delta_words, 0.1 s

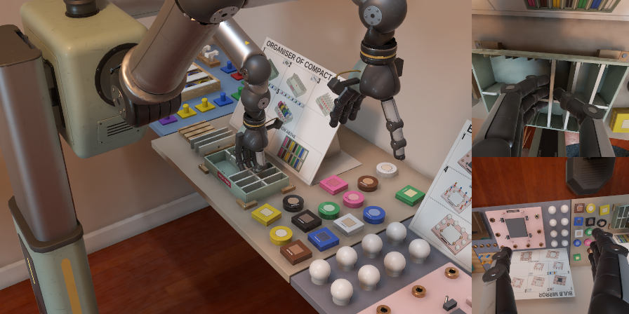R 225 595 981, 0 100 0, -53 0 85, 126, tips 0 -75 145, 23 74 147, 0 74 147, -23 74 147. L 14 979 1444, -6 99 9, 52 10 -85, 6, tips 0 14 144, 23 -10 146, 0 -10 146, -23 -10 146. Base. Camera 1020, -2 55 84, 100 3 0

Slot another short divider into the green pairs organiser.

R right 0i500500500m500500500r500500500 L right 1 up 9 near 1 open 1t500501501i500500500m500500500r500500500 B500500500
